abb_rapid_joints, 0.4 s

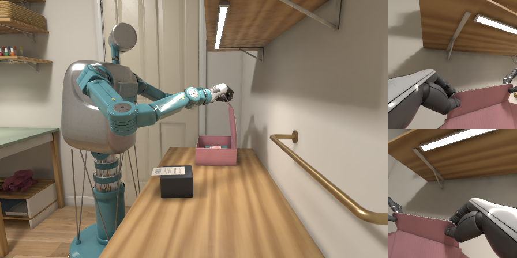R joints 61 44 -51 103 29 -15 69, 635 -102 315, 45 76 -47, 73 -1 68, 0, tips 16 41 124, 20 53 126, 4 52 124. L joints 59 44 -47 100 50 -14 47, 639 110 316, 43 -77 -47, -72 1 -69, 0, tips 16 -39 124, 21 -52 126, 5 -51 124. Torso joints 261. Base. Camera 551 -1184 378, -6 98 -19, 100 6 0
T_ROB_R: MoveAbsJ [60.7,44.4,-50.9,102.5,29.4,-14.8,68.9], vmax, fine, tool0;
T_ROB_R: g_MoveTo 0.0;
T_ROB_R: Set_thumb [15.5,40.8,123.7];
T_ROB_R: Set_index [20.0,53.0,125.6];
T_ROB_R: Set_middle [4.2,52.4,124.3];
T_ROB_L: MoveAbsJ [59.1,43.7,-47.2,100.0,49.9,-13.5,47.0], vmax, fine, tool0;
T_ROB_L: g_MoveTo 0.0;
T_ROB_L: Set_thumb [16.0,-39.5,123.6];
T_ROB_L: Set_index [20.8,-51.8,126.0];
T_ROB_L: Set_middle [4.7,-51.2,124.4];
Set_torso [261.4];
Set_base [0.0,0.0,0.0];

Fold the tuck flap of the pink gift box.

T_ROB_R: MoveAbsJ [59.4,44.0,-49.9,102.5,28.1,-13.9,68.6], vmax, fine, tool0;
T_ROB_R: g_MoveTo 0.5;
T_ROB_R: Set_thumb [14.5,60.8,115.7];
T_ROB_R: Set_index [19.0,35.0,117.6];
T_ROB_R: Set_middle [4.2,48.3,123.3];
T_ROB_L: MoveAbsJ [58.1,43.4,-46.9,99.9,48.9,-12.4,46.5], vmax, fine, tool0;
T_ROB_L: Set_thumb [15.0,-58.4,115.7];
T_ROB_L: Set_index [18.8,-32.8,117.0];
T_ROB_L: Set_middle [4.8,-47.4,122.6];
Set_base [0.0,-0.1,0.0];
